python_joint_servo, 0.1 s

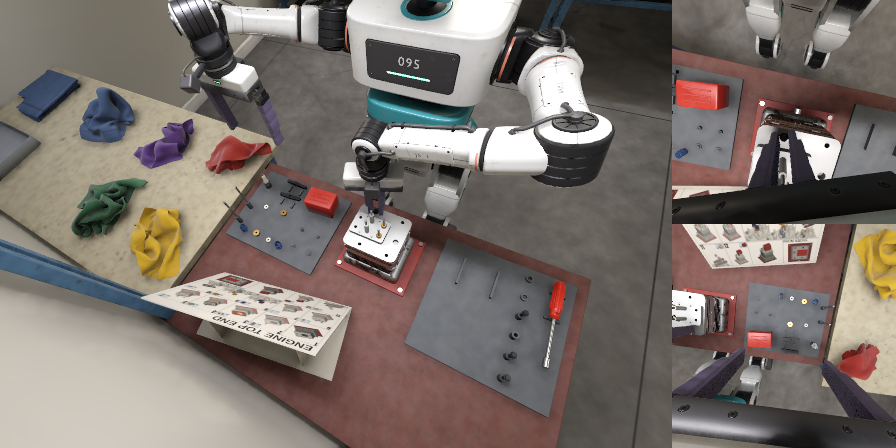R joints 114 59 -81 108 -68 114 -125, 383 -285 359, 0 0 -100, 0 -100 0, 128. L joints 106 16 -105 109 102 -76 110, 365 15 165, 0 0 -100, -35 94 0, 15. Torso joints 380. Base. Camera 724 209 866, -35 -34 -88, -47 87 -15
right.servo_j([1.991, 1.029, -1.413, 1.882, -1.179, 1.982, -2.188])
right.gripper.move(0.128)
left.servo_j([1.852, 0.272, -1.830, 1.898, 1.774, -1.318, 1.923])
left.gripper.move(0.015)
torso.move(0.380)
base.move(0.000, 0.000, 0.000)

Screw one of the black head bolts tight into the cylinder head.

left.servo_j([1.858, 0.270, -1.836, 1.898, 1.779, -1.313, 2.080])
left.gripper.move(0.000)
